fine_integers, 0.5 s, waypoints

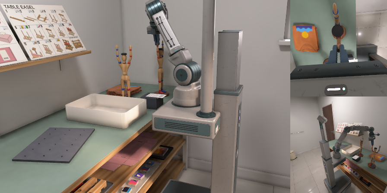R 415 -447 386, 0 -24 -97, -100 1 0, 7. Base. Camera -362 1367 564, 42 -86 -27, -90 -43 -3
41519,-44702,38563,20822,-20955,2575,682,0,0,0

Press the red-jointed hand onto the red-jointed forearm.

41532,-44687,38506,20829,-20960,2569,2164,-1,0,-3
